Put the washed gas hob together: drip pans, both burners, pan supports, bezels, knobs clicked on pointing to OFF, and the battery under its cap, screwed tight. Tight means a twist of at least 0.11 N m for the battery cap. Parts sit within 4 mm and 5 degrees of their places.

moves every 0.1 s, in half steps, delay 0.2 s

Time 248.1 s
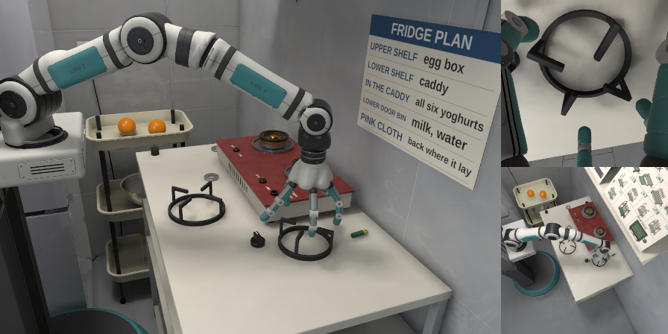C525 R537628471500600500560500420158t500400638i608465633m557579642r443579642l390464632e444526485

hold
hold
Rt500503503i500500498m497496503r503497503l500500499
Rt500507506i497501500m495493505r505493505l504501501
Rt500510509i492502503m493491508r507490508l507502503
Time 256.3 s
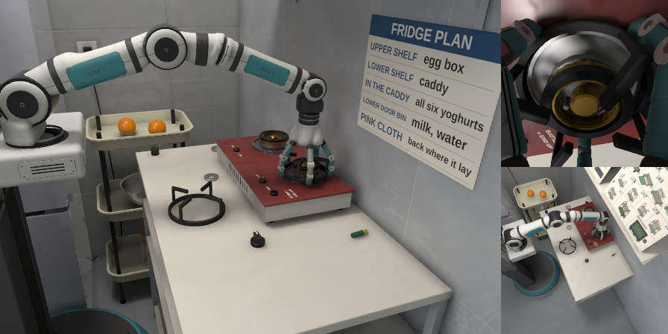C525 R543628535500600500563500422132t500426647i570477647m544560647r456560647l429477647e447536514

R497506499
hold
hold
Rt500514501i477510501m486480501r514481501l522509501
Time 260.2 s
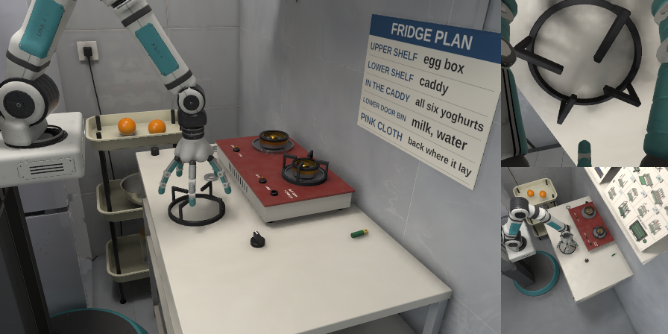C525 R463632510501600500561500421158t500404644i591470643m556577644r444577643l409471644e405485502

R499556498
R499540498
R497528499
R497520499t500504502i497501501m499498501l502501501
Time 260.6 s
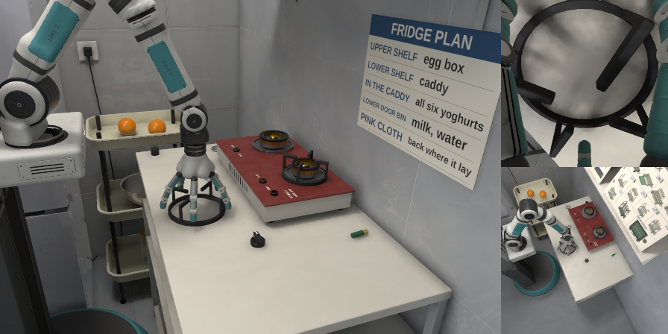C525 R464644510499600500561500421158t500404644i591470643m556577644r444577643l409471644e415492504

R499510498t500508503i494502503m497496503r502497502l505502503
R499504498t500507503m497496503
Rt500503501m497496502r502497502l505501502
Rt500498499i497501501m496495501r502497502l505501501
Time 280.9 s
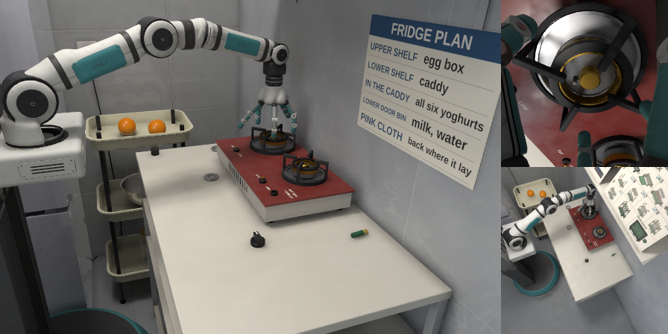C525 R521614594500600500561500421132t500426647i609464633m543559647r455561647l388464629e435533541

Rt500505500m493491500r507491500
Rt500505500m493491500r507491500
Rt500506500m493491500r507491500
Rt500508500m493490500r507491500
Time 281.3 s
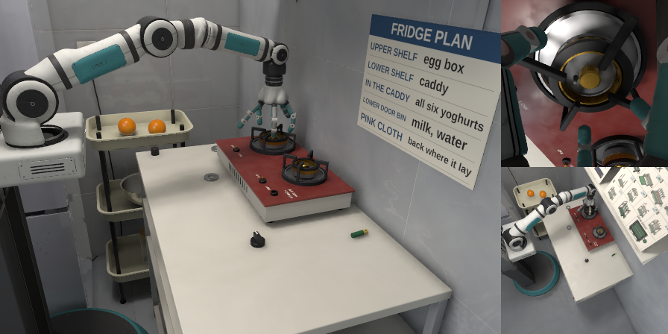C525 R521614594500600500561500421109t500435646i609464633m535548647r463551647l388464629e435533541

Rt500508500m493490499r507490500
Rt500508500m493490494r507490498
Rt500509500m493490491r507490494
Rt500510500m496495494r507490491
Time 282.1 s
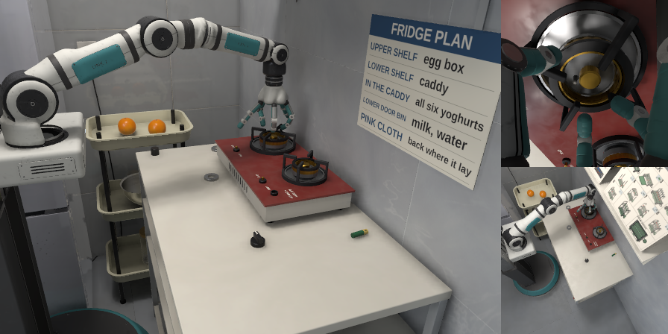C525 R521614594500600500561500421062t500456646i609464633m521529638r479530639l388464629e435533541

R496496500t500500499i504499496m500500499r500500499l499500500
R484490505500502500500t500501496i504499496m501501500
R469484515500506500500t500505495i503499497m499498499r501499499l501500501
R444484531500510500500t500501497i504499496m501502501r499502501l500499500
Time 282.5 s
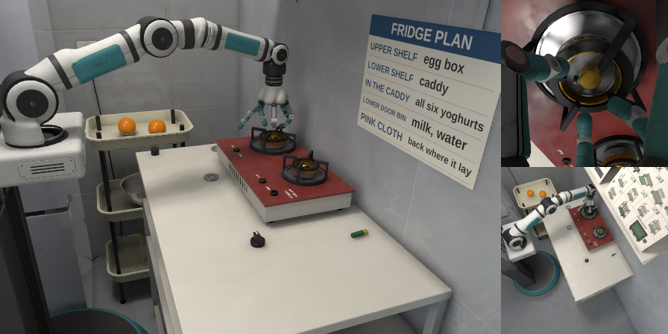C525 R520614595500600500561500421053t500463642i608465633m519527636r481527636l388464630e435532541

R422488542500514500500t500500499
R410492549500514500500i504499496l499500499
R409496550500516500500
R409500550502516499500
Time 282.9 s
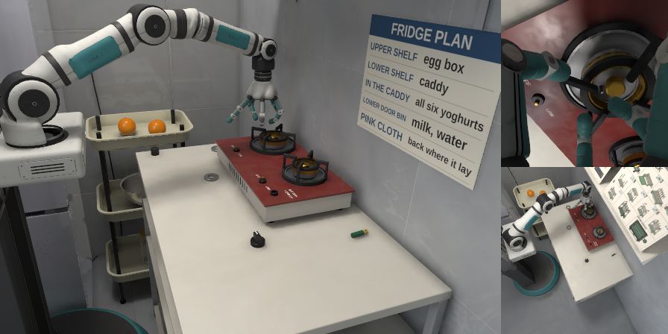C525 R507612603500600499554499416054t500465637i608465633m520528637r480529637l387463629e426521545

R410506552503516501500
R411518551501516502500l497499497
R417534545500514500500i504498496l497499497
R427556538500512500500
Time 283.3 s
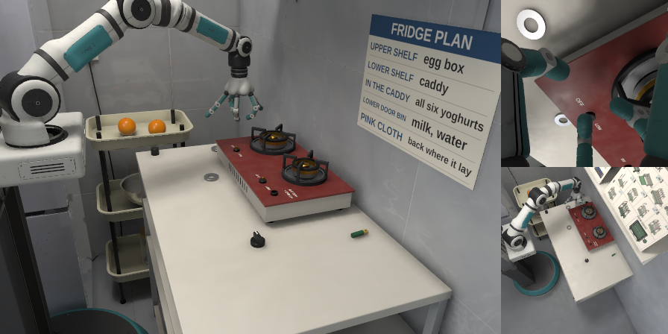C525 R487613616501600500543500410056t500464637i608465634m521529637r479529637l389464631e417515549

R442574532501510502500
R462588522501506502500
R478586509
R488564503502502499500i504499496
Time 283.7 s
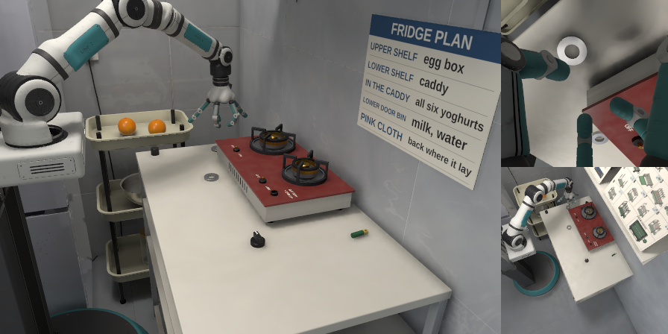C525 R472627624500600500535500406056t500464637i609464633m521529637r479529637l388464630e414519556

R494538499
R498516497
hold
hold
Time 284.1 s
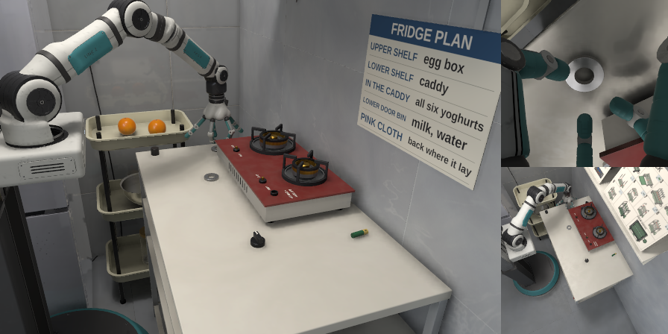C525 R470640625500600500534500406056t500464637i609464633m521529637r479529637l388464630e415524558

hold
R499498498
R499504498
R499512498499500503500
R499518498
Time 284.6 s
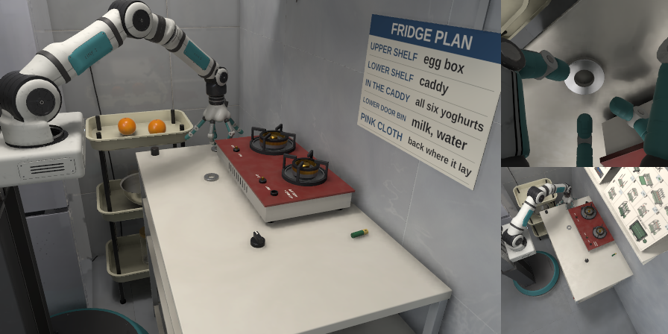C525 R470641626501600500534500406056t500464637i609465633m521529637r479529637l388464630e415524558

R499520498500500500500
R499520498
R498520497
R501518497
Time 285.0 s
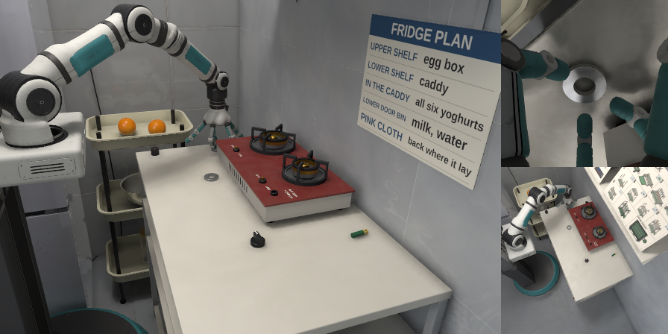C525 R470646626500600500534500406056t500464637i609465633m521529637r479529637l388464630e416527559

R501516497t500502498m499499498r501499498l499499499
R499512498t500505495m497496495r502496495
R498510497
R498510497m497496497r502496497l499500499
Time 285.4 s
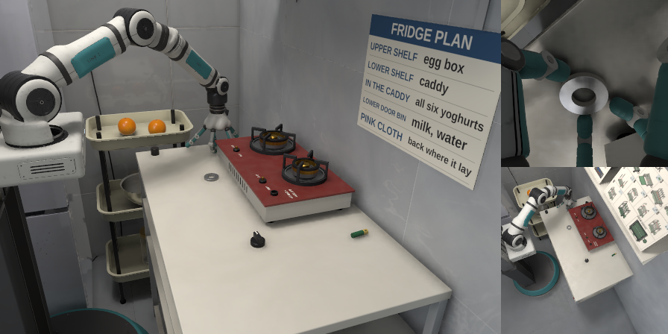C525 R470650626500600500534500406052t500466635i609465633m520528635r480528636l388463630e417530560

R498508497t500500501m498496499r500501500
Rt500498504m500499500r501499500
Rt500503502i501500499m498497498r503496498l501501501
Rt500507499i498501502m496495496r505493496l504501504
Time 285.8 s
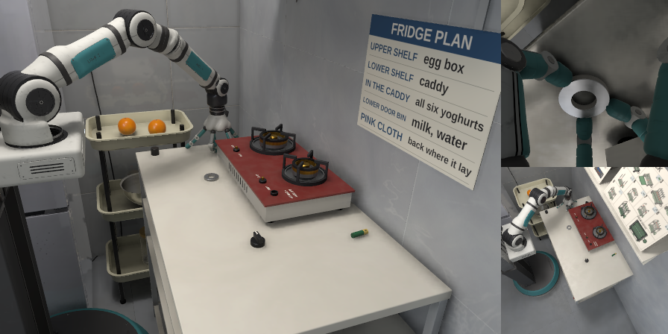C525 R470650626500600500534500406047t500468633i609465633m518525633r481526633l389464631e417530560

Rt500508498i495502504m495494496r505493496l507502505
Rt500508497i494502504m494492496r506492496l507502506
Rt500508496i493502505m495493497l506502505
Rl506502505
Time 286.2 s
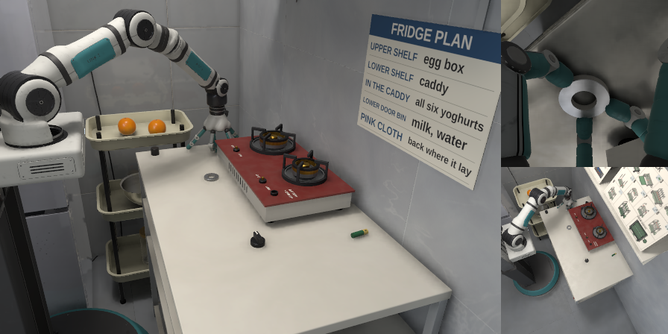C525 R470650626500600501534501406044t500470633i607466634m517524632r482525632l393465634e417530560

hold
R499504494
R499492494r505493496l507503505
R499472494
R499440494t500509495i494502504
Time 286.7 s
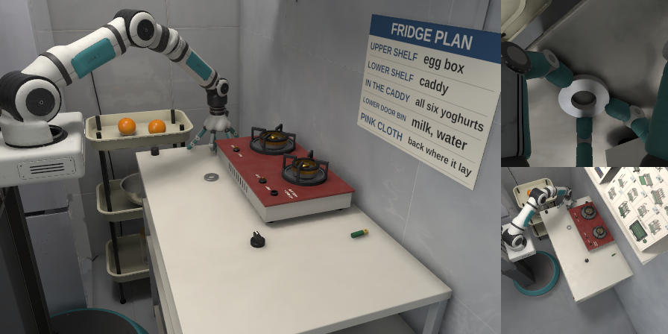C525 R470650626499600501534501406044t500469633i606465635m518523632r482524632l394465635e417530560

R500412496i494502504l505501503
R502400492500498500500i494502504l505502503
R504408483500494500500i493502504l505502503
R511436469500488500500
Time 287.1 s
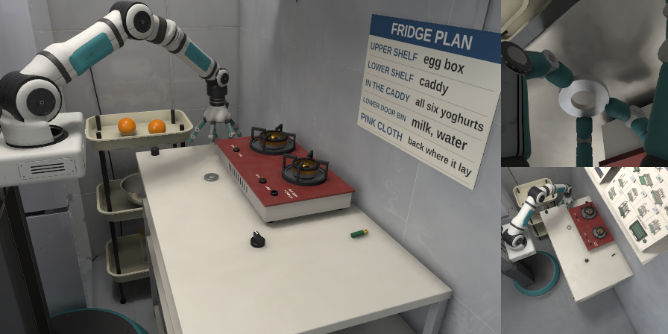C525 R471636625500600500534500406044t500470633i599468640m518524632r482524632l402468641e414520556

R520466452498484501500l503501502
R530486434500476500500i497501502l503501501
R537496416499468498500
R540498406499466498500
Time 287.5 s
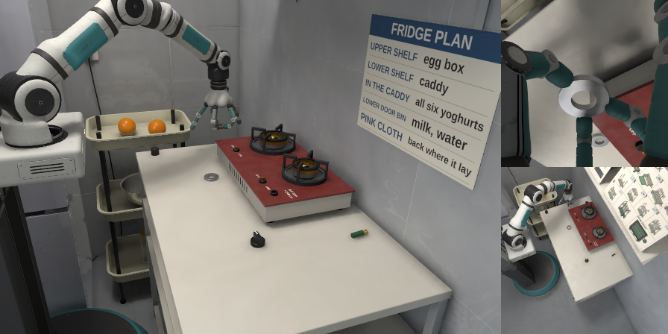C525 R474624617500600500544500410044t500470633i593470643m518524632r482524632l406470643e414512549

R540496406500466500500l503500501
R540498406498466501500
R540500409497466499500i501500499m495494497
R534506422499472498500
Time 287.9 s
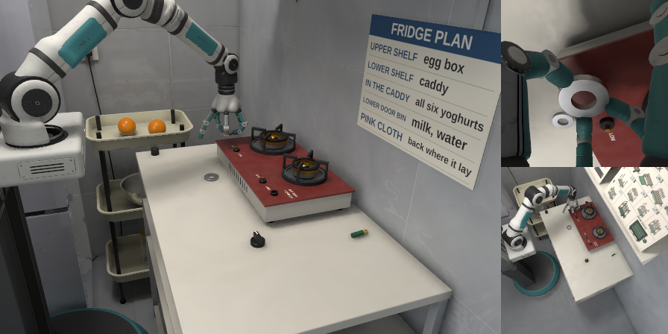C525 R483624597500600500566500425044t500470633i591470645m518524632r482524632l409471644e417507540

R526516439500478500500
R514526465500488500500i499501500r504493497
R504528488499490498500
R499516498499464498500i497501501
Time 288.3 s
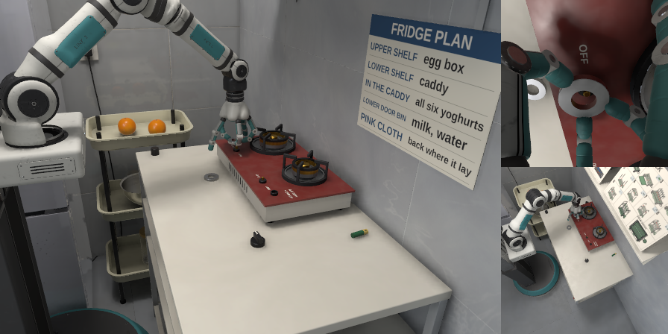C525 R490627582500600500579500439044t500470633i592470644m518524633r482524632l411471645e421506535

R497504499500432500500
R498500497500416500500
R498500497500414500500
R498500497498414501500
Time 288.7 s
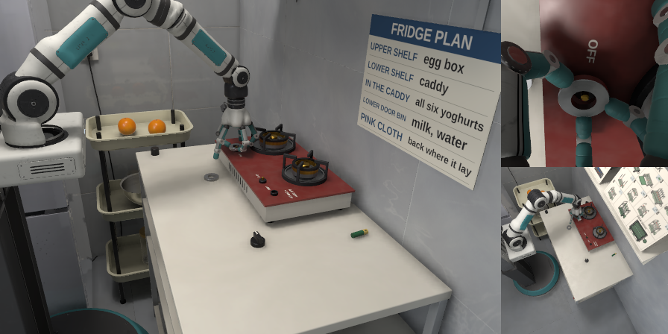C525 R490630582501600500596499471044t500470633i591472644m517524633r482524633l411471645e421507535

R499498498497420499500
R499498498499450498500
hold
hold
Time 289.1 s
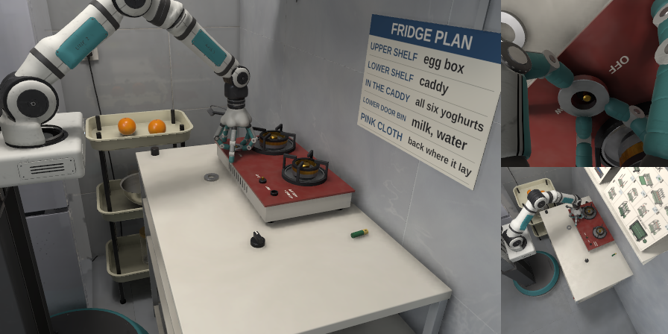C525 R490630581501600500595499531044t500470633i591472644m517524633r482524633l410469644e421507535

hold
R499502498t500507496m496496498r504494497l501502501
R500504500t500505497m497497498r503495497
R499506503m497498499r503496498
R498508501t500504498m498498499r502496498
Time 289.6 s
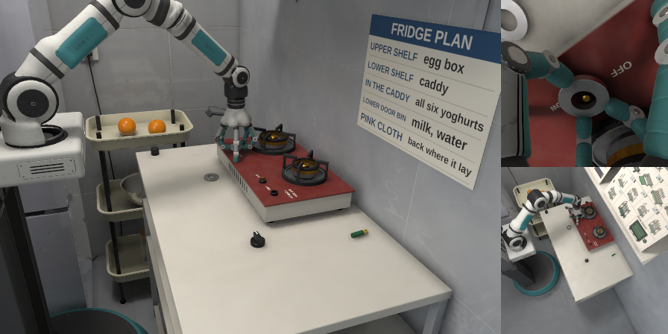C525 R490630582501600500594499534044t500470633i591471644m517524633r481524633l410469644e421507535

R499512498t500503498r502497498
R499516498i500500501l502502501
R499518498t500502499i501500500m499498499r502497499l501502501
R499518498499500498500t500501500i501500500m499497498r503497498l500502500
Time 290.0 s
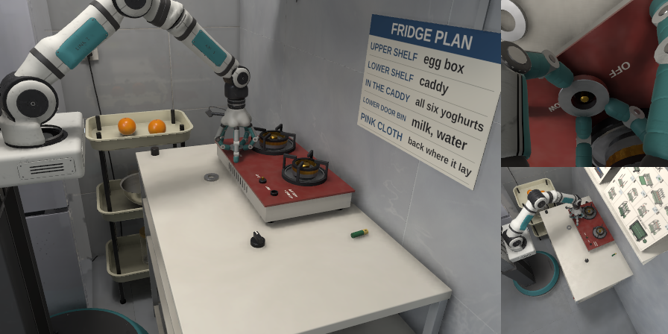C525 R490631582501600500594499534045t500469633i590470644m517525633r481525633l408469644e422508536

Ri501500499l499502500
Ri502500499l499502500
Rl498502500
R495514496i502501500
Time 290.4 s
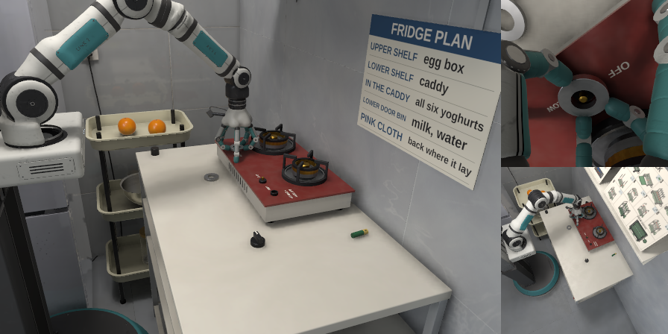C525 R490631582500600500594500534045t500468633i593469643m518524633r482524633l407467642e422509536

Ri501501500l499502500
R494512494
hold
R495512496
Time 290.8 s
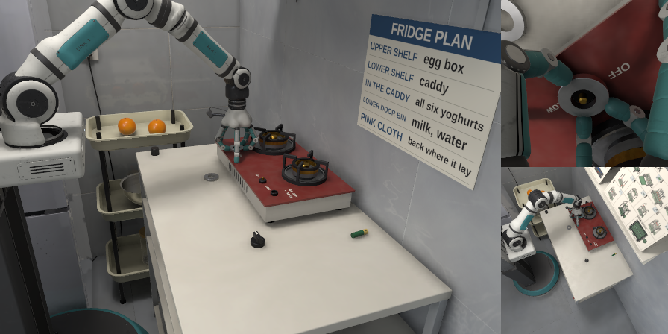C525 R490631582500600500594500534045t500468634i597468641m518524633r482524633l403467641e422509536

hold
Ri499500501l501501501
Rt500501499i499500500m499499499r501499499l501501500
R495510496t500501500i499500500m499500500r501500500l501500500
Rt500500501i499500500m500501500r500501500l501500500
Rt500499501i499500501m501501500r499501500l501500501
Rr499501500
Rt500499501m501501500r499501501
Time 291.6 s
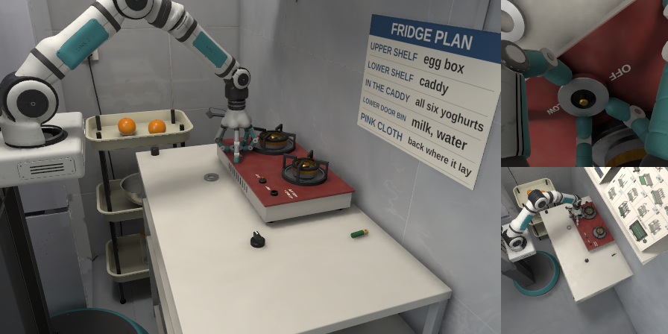C525 R490632582500600500594500534047t500467634i598469640m518525633r481525633l402468640e422508536

Rt500499502m501502502r499502502
Rt500500501i497501502
R498502497t500499501
R498490497t500497504i500499500m503505506r497504506l499499500
R493478493t500494507i506497496m505507510r495507510l496499497
R483464480t500491509i510496492m507509511r494509511l488497492
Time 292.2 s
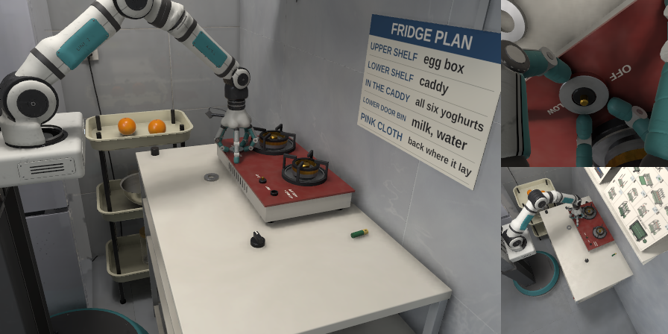C525 R490631582500600500594500535051t500466636i599469640m520527635r480527635l402468640e422508536

R468458464502498499500t500492506i511496492m505507507l489497491
R452468445i508497493l491497492
R441484433500498500500t500498501i505498496l496499496
R438494428498496501500t500498501l498499498
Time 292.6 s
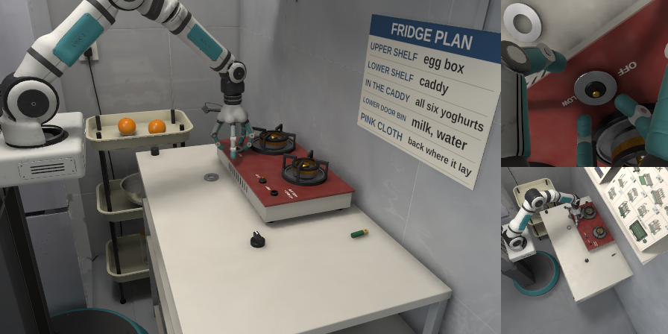C525 R485624577501600501594499535073t500456646i609465632m527536646r473537646l391465633e415499530

R438506428498496501500i503499497l495499496
R440520431500496500500
R446538440l496499496
R460556454498498501500l497499497
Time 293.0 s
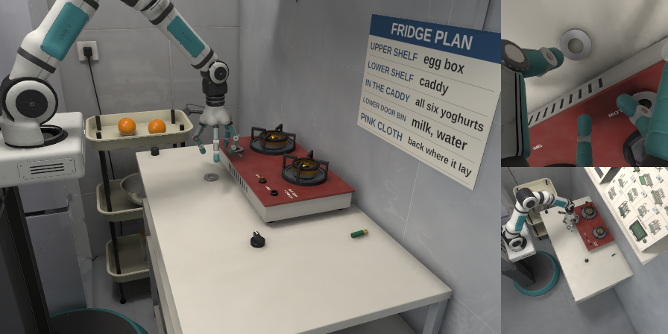C525 R471625561501600500593499538076t500454647i612464630m527537646r473537647l391465633e407490522

R475560471l497499497
R489548486
R496528493
R498510497
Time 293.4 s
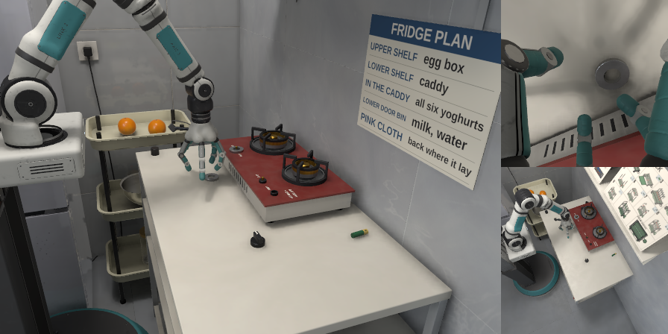C525 R463637553501600500592499539076t500454647i611464631m527537646r473537647l390464632e410493523

hold
hold
hold
hold
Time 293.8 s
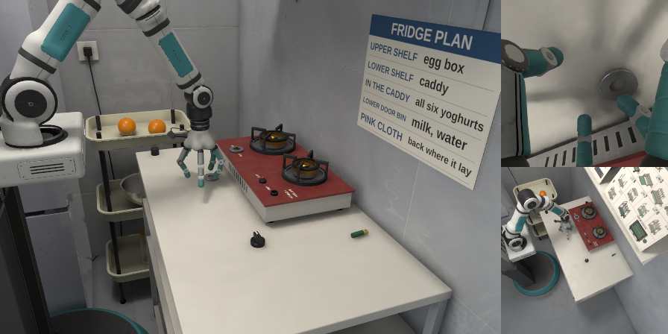C525 R463639553501600500592499539076t500454647i611464631m527537646r473537647l389464631e411493524

hold
R502498499
hold
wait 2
R498508497503498501500
